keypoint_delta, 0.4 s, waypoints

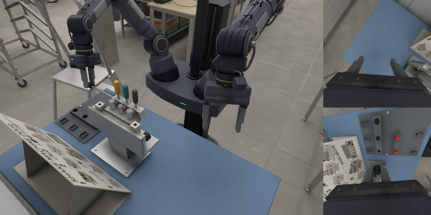R -287 513 728, 3 94 -33, 58 26 78, 20. L 168 443 431, -4 94 -34, -99 0 11, 80. Base. Camera 710, 0 66 75, 100 0 0

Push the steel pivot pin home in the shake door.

R527499479511506515489496485 L500500500 B500500500
